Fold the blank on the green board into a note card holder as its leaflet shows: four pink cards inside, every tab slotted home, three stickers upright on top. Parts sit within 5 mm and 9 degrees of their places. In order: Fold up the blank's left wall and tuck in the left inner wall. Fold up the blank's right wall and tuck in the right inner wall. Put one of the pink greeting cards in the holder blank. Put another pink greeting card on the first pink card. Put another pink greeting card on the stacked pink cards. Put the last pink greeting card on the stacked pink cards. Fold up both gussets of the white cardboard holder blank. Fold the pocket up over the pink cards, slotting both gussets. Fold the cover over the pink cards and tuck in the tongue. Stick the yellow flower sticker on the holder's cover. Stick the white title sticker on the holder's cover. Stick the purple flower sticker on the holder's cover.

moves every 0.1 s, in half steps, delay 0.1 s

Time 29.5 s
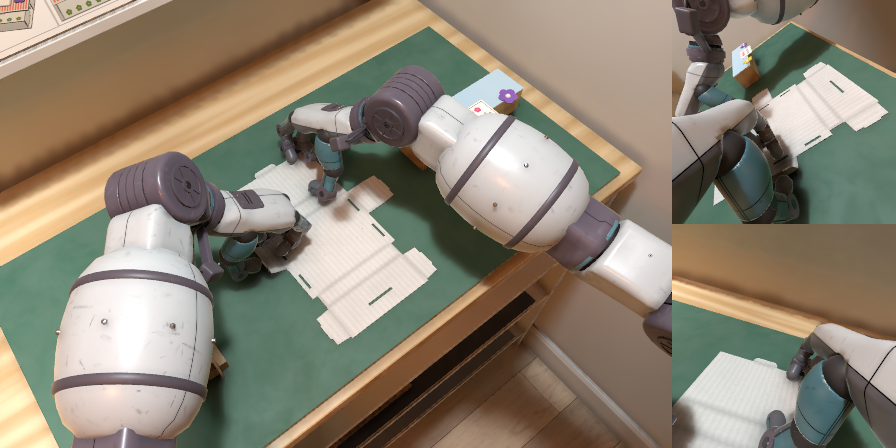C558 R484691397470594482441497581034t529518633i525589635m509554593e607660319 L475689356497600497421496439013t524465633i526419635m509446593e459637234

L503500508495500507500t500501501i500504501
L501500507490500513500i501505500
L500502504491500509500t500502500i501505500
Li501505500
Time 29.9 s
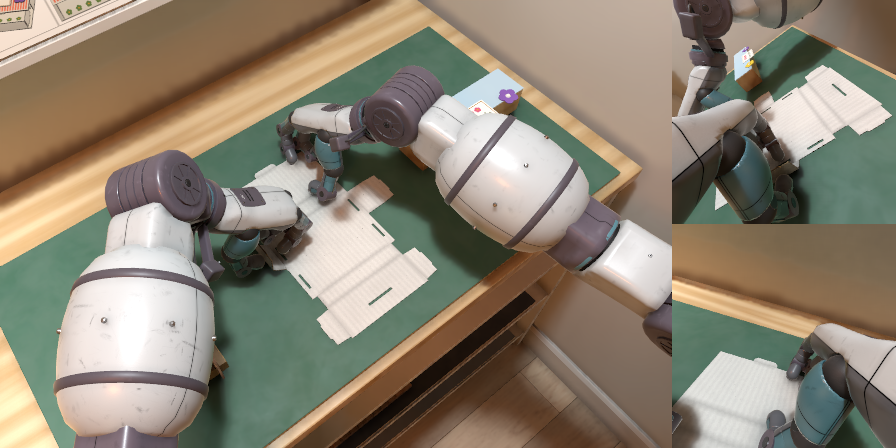C558 R484691397470594482441497581034t529518633i525589635m509554593e607660319 L476688357495600496421494439011t524465634i526422635m509446593e459636235

Li500505500
L497502501i500505500
Li500505500
Li501505500
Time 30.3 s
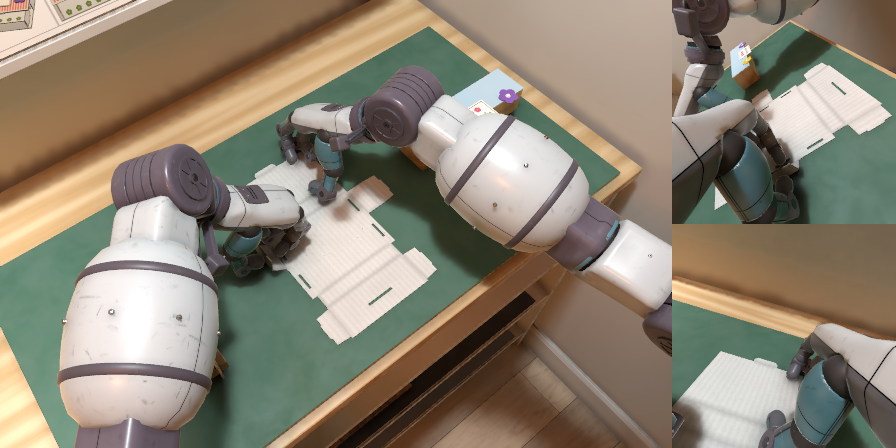C558 R484691397470594482441497581034t529518633i525589635m509554593e607660319 L476688357493600495421492439008t524466633i527428635m509446593e459636236

Li501505500
Lt500495498i501503498m500500499
Lt500489497i501507496m500500496
Lt501484494i502511493
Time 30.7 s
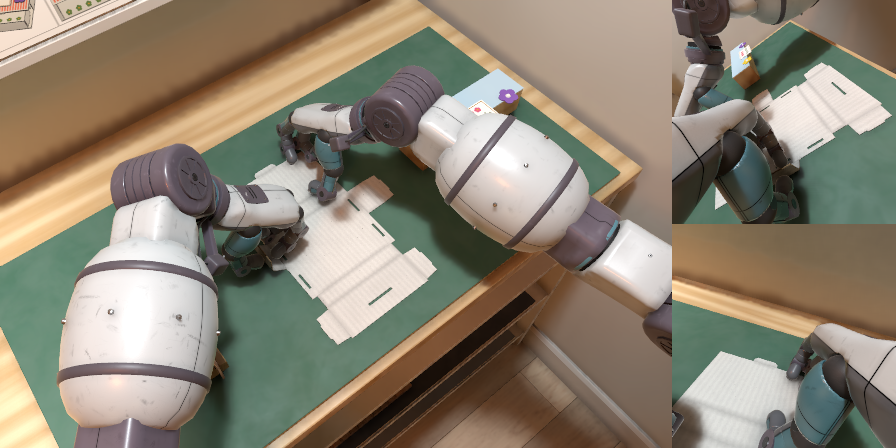C558 R484691397470594482441497581034t529518633i525589635m509554593e607660319 L475688357493600495421492439005t524465633i528434635m509446593e459636236

Ri499502502 Lt501485494i502512493m500500496
Lt502486495i502510495m500500496
Lt502484494i502511494
L499504502497500503500i502511495m500500496
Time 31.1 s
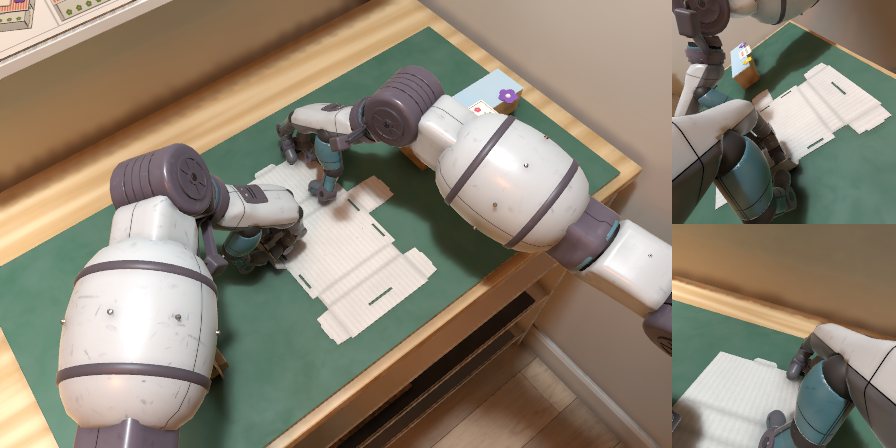C558 R484691397470594482441497581034t529518633i525589635m509554593e607660319 L475688357493600495421492439000t525458631i529440632m509445588e459635236

L499506502489500515500t502483493i502511494m500500496
L499508502480500526500
L499508502475500531500m500500496
L497508501476498529500m500500496
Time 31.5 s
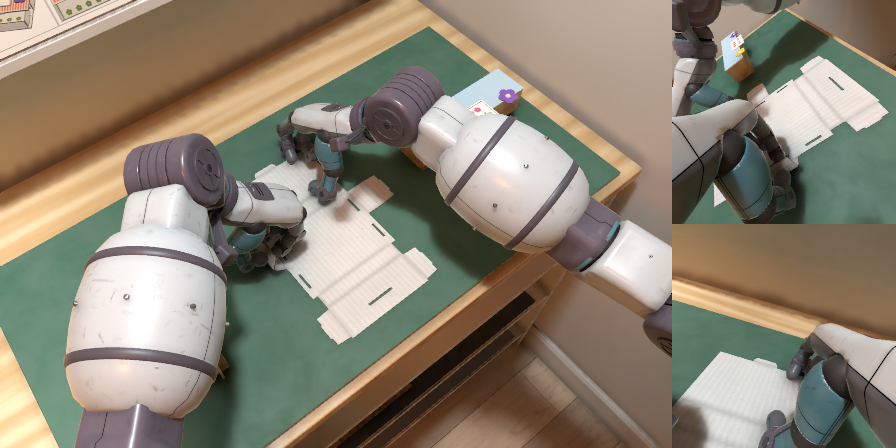C558 R484691397470594482441496581034t529518633i525589635m509554593e607660318 L475688356484598487422479441000t524457633i529440633m509445583e459633240

L497506501484500521500
Ri499502501 L496504500490500513500
hold
hold
